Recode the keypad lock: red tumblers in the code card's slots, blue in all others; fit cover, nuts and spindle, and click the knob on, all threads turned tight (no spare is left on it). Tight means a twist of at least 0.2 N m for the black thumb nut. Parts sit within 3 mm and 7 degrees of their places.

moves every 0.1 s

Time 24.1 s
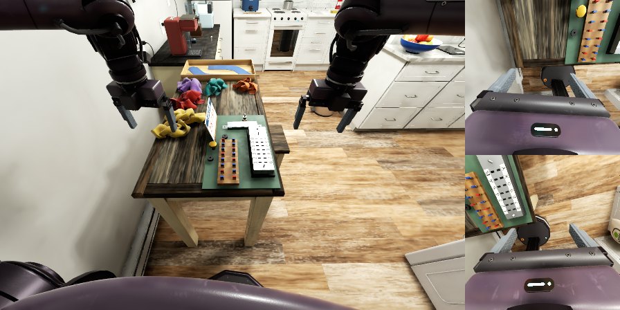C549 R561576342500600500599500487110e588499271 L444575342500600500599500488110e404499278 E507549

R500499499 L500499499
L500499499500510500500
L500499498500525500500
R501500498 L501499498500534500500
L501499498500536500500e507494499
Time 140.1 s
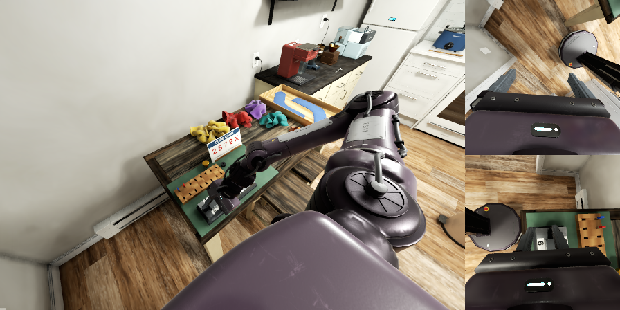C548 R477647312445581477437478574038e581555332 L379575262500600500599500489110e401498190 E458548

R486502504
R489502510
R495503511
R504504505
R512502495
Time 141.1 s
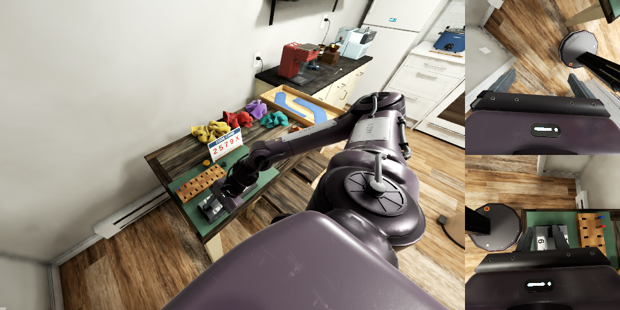C548 R480647312444580476436478574040e584555331 L380575262500600500599500489110e403498190 E458548

R497502493
R491502490
R487502493
R484502499
R486502505
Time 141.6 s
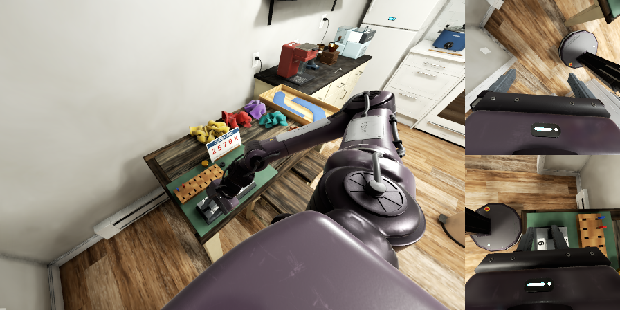C548 R476647312446581476437479574038e579555333 L379574262500600500599501489110e400498190 E458548

R489502511
R495503512
R505504504
R512502495
R513501490501500499493
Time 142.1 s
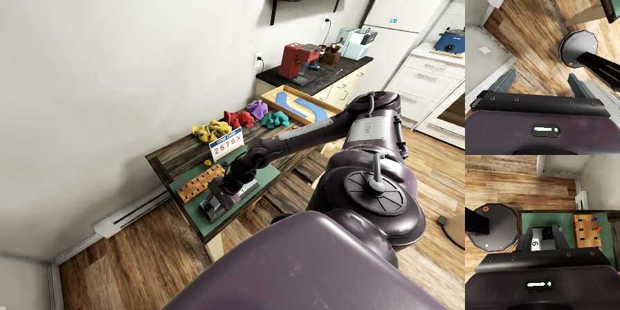C548 R479646314445580476436478574040e584555332 L380575262500600500599500489110e404498190 E458548

R511494489503497493500
R506487493506494487500
R497489502509493485500e464491523
R492496506510493485500e453489525
R490500508510493485500
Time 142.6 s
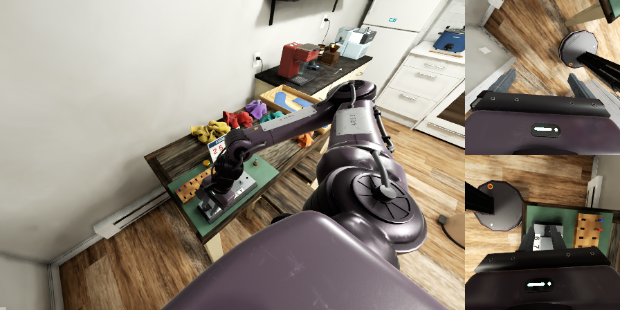C548 R478644314467593483424485563032e571552339 L379575262500600500599500489110e403498190 E458548

R490501507509493485500
R493502506509493486500
R496502503509493486500
R499504501510493486500
R500506500509493487500
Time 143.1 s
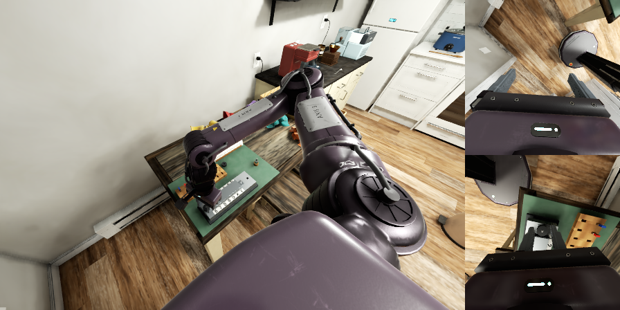C548 R475646316495600497414497551032e543548346 L380575262500600500599500489110e403498189 E458548

R501508499505496491500
R501510499
R502509500
R502506500
hold
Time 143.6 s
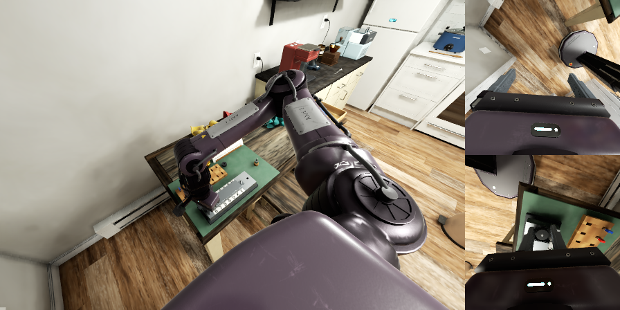C548 R475650316500600500413500549032e535549346 L380575262500600500599500489110e403498189 E458548

hold
R500500499501500500467
hold
R501499499
hold
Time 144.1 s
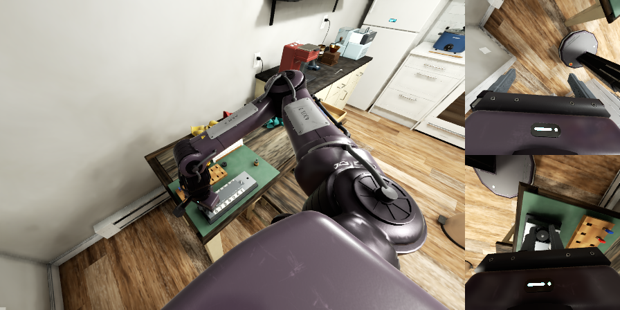C548 R475650316501600501413500549025e534550346 L380575262500600500599500489110e403498189 E458548

hold
R500499500500500501500
R500499500500501501500
R500499500500508501500e500499500
R500499501500516501500
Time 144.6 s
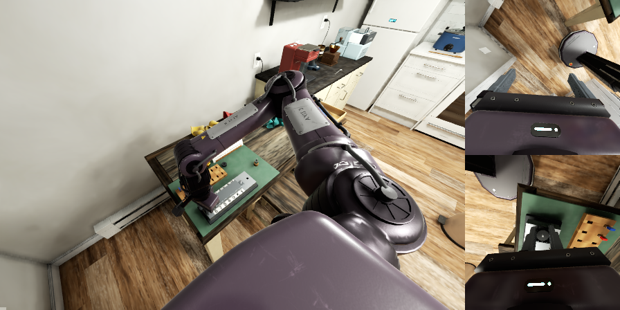C548 R475651316500600500417500556024e534550346 L380576262500600500599500489110e403498189 E458548

R500499501500519501500
R500499501500520501500
R500499501500520500500
R500499501500519500500
R500499501500512500500
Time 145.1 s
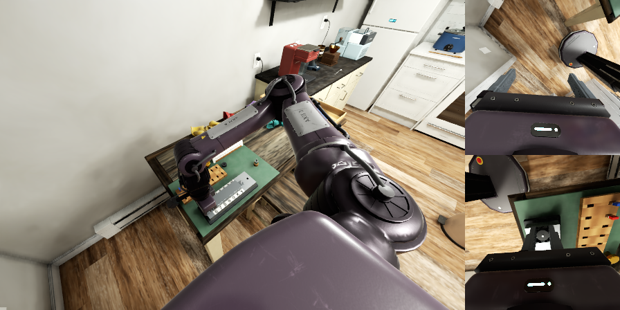C548 R474651317500600500440500580024e535552346 L380576262500600500599500489110e403498189 E458548

hold
hold
R501499500500501500510
R501499500500501500508
hold
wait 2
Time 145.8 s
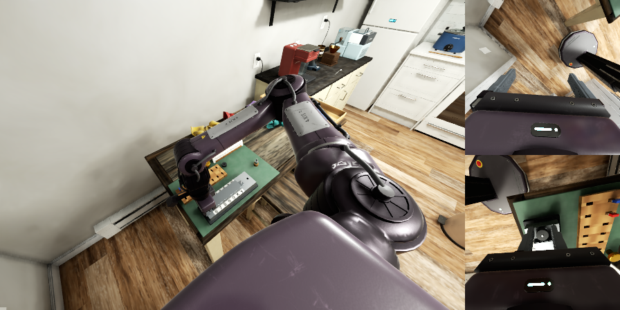C548 R474651317500600500442500581034e535552346 L380576262500600500599500489110e403498189 E458548

hold
R501499499
R501494499
R501488499e501491500 Le500501504
R502486502
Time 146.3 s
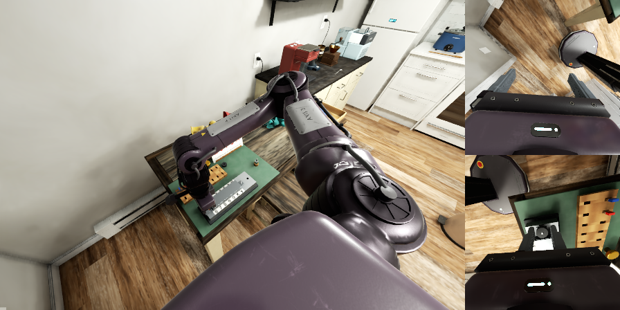C548 R474647317500600500442500581032e536550346 L380576262500600500599500489110e403498189 E458548

R503488506500500500503
R506492518500499500500
R509497530
R511500540500498500500
R512500545
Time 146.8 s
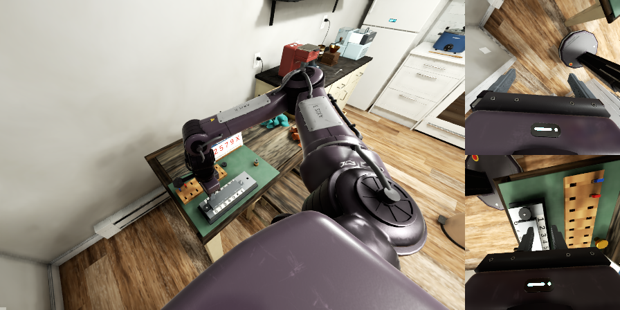C548 R478645332500600500440500580035e544548346 L380576262500600500599500489110e403498189 E458548

R512499546501498500500
R512499545501498500500
R512499545500498500500e510496499
R512499546500498500500e504495499
R512500546501498500500
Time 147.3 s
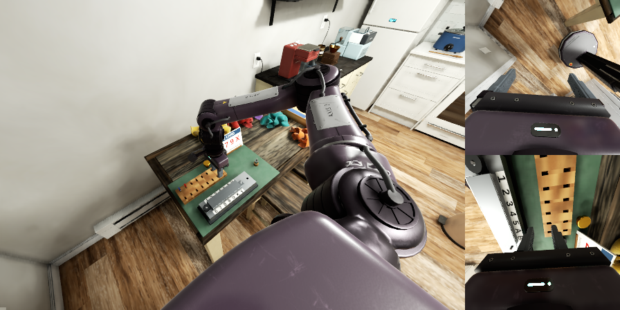C548 R484644358500600500437500578035e551546345 L380575262500600500599500489110e403497189 E458548

R512501545501498500500
R512508543500498500500
R511516539500498500500
R508521529
R504522517
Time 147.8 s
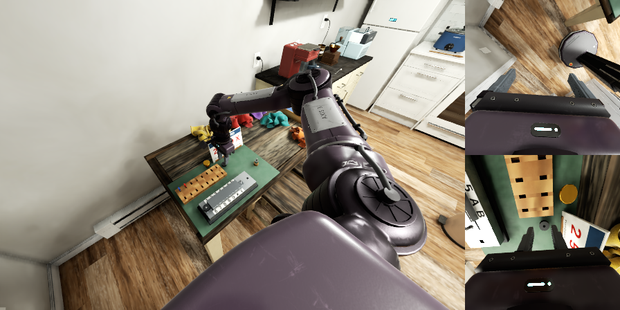C548 R490652378500600500435500576035e548549345 L380575262500600500599500489110e403498189 E458548

R502519506
R501513501
R500506498
R500501498
hold
hold
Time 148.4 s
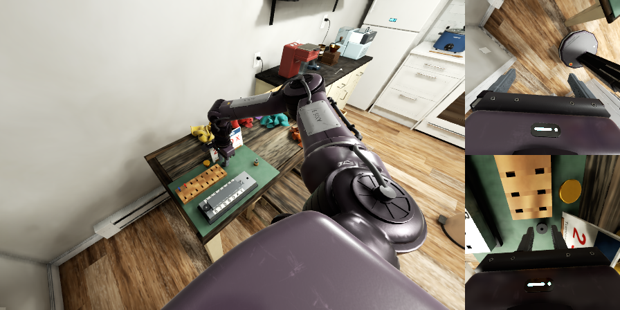C548 R490657379500600500435500576035e546552345 L380575262500600500599500489110e403498189 E458548

hold
hold
hold
R500499498
hold
hold
R500499499
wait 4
R501503499
R502507499
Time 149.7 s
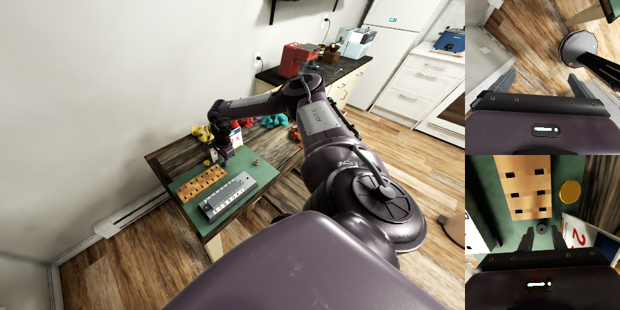C548 R490657379500600500435500576035e546552345 L380575262500600500599500489110e403498189 E458548

R502508498
R501507499
hold
hold
R501499498500499500464
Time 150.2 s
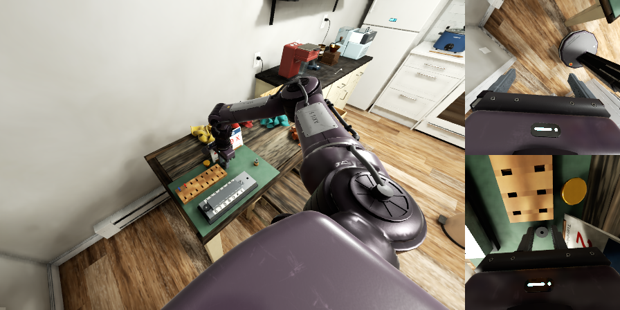C548 R490661379500600500435500576035e545553345 L380575262500600500599500489110e403498189 E458548

hold
hold
R500499499
hold
hold
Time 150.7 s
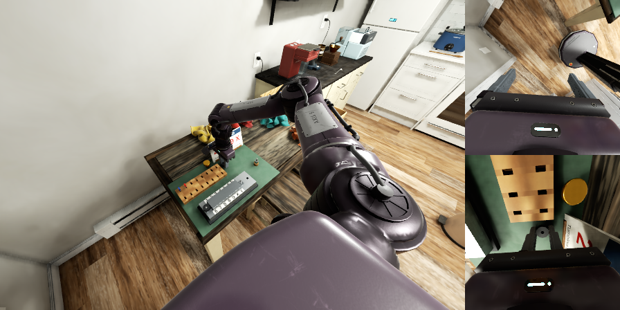C548 R490661379500600500434500575024e545553345 L380575262500600500599500489110e403498189 E458548

R501498499
R501492499
R500484498e501491500 Le499500505
R501474497e503486500
R504468494
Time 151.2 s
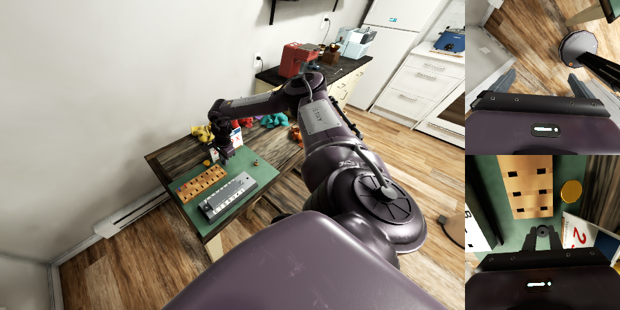C548 R490654379500600500434500575024e547550345 L380575262500600500599500489110e403498189 E458548

R510468483
R516472472
R521482464
R525492459
R525498457
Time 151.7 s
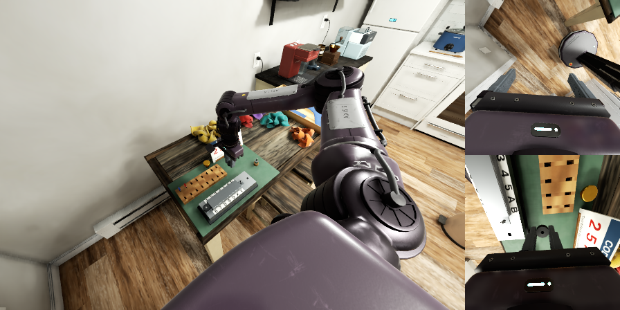C548 R499643364500600501434500575024e564546341 L380575262500600500599500489110e403498189 E458548

R525500458
R521500463
R517500471
R510503482500500500500
R504505492e501498499
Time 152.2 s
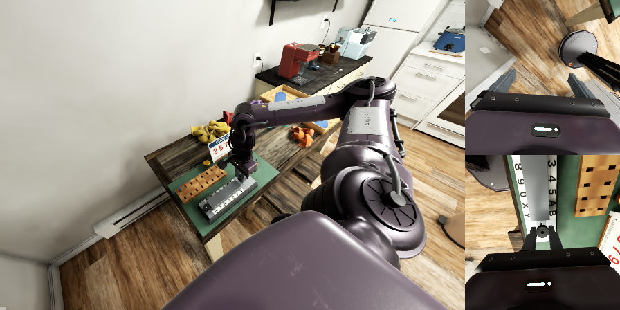C548 R509643347500600501434499575024e577549336 L380575262500600500599500489110e402498190 E458548

R501504497
R500500499
hold
hold
R500501499500501500500
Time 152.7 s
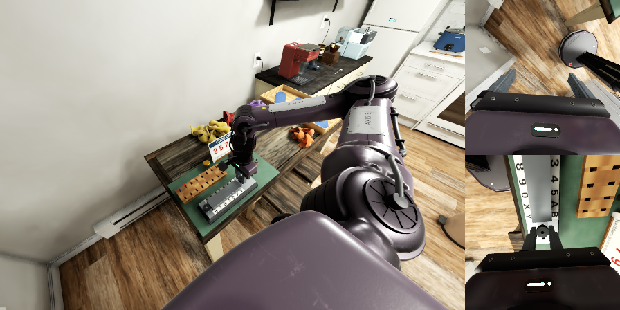C548 R509644346500600500434500575024e577548335 L380575262500600500599500489110e403498189 E458548

R499503499
R499505498
R500506498
R501507499
R501506499
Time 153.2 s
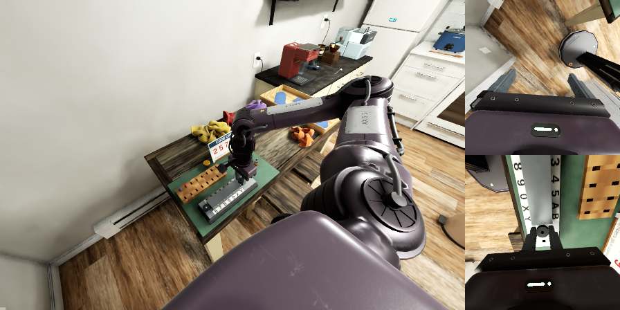C548 R509647346500600500435500576024e576549336 L380575262500600500599500489110e403498189 E458548

R500503499
hold
hold
R500500499500500500516
hold
hold
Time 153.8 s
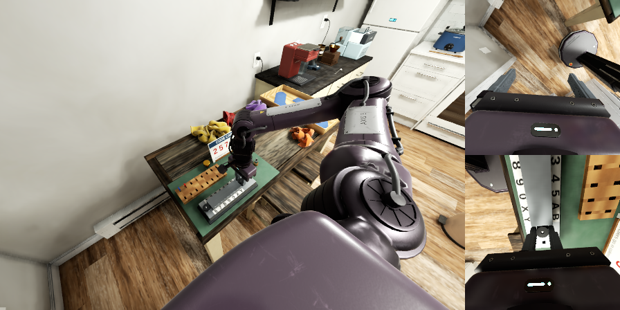C548 R509648347500600500435500576026e576549336 L380575262500600500599500489110e403498190 E458548

hold
hold
hold
R501496498500500502500
R500492499498499505500
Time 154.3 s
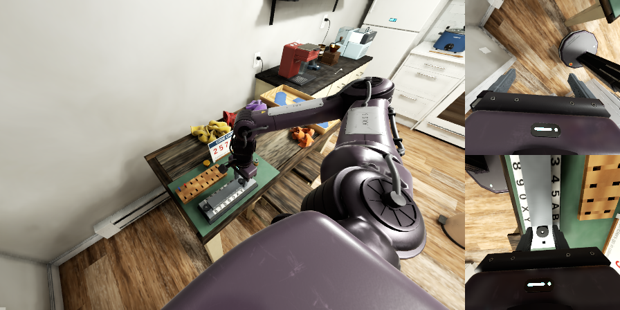C548 R509648346498600500435499576040e577549336 L380575262500600500599500489110e403498189 E458548

R500490499496499509500
R501490498494499514500
R501492496493498517500
R500495495493498518500
R500498494493498518500
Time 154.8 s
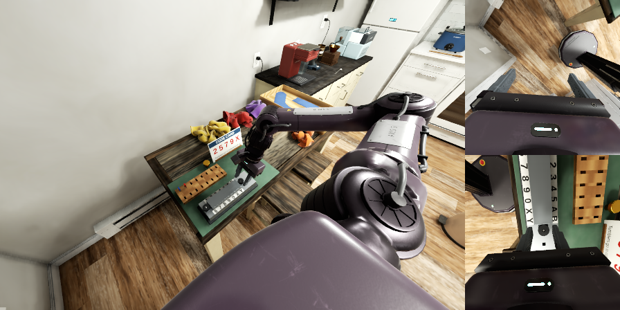C548 R509644345470595487434489574040e591552325 L380575262500600500599500489110e402498189 E458548

R500500493493498518500
R500502494493498517500
R500503496493498517500
R504503498495499514500
R511503499
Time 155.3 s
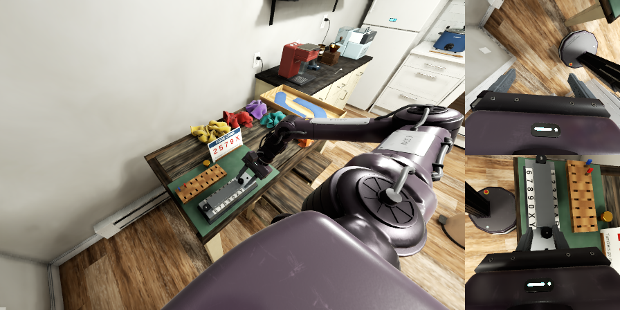C548 R510645344445580476436479574040e599554316 L379575262500600500599500489110e402498190 E458548

R512502496
R511502489
R505502485499500499500
R496502484
R490502489
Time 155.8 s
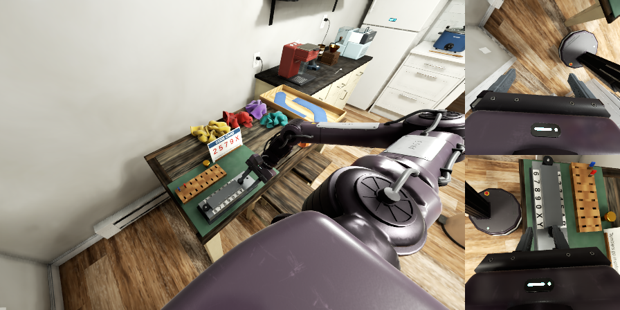C548 R511646340444580477437478574040e601555312 L379575262500600500599500489110e402498190 E458548

R486502497
R488502505
R494502512
R503502512
R511502507
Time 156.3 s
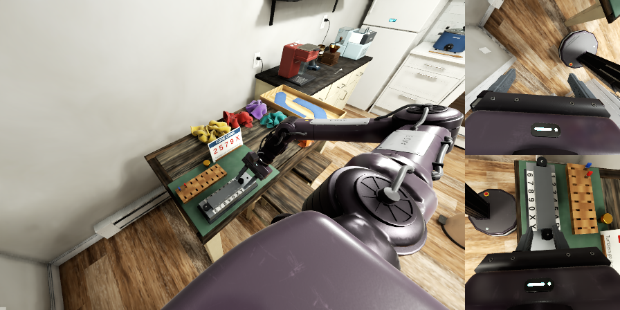C548 R510646343445580475436478574040e599554317 L379575262500600500599500489110e403498190 E458548

R514502499
R513502491
R507502485
R498502484
R490502489
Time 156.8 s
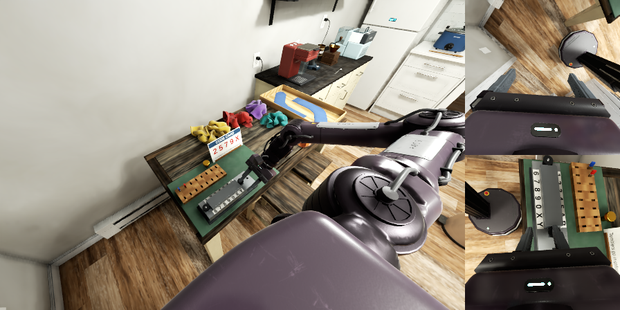C548 R511646340444580477437478574040e601554312 L379575262500600500599500489110e402498190 E458548

R485502497
R488502505
R495502511
R504502512
R512502507
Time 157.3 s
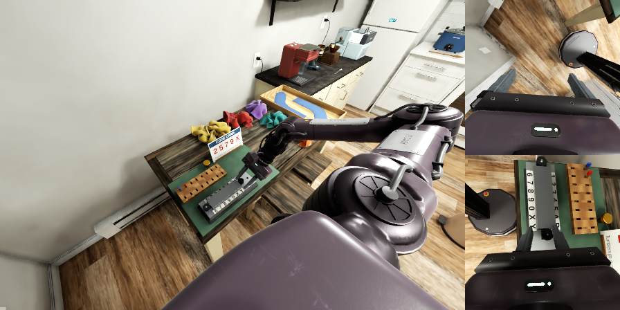C548 R510646344445580476436478574040e599554317 L379575262500600500599500489110e403498190 E458548

R515502499
R513502490
R506502485
R497502484
R490502489
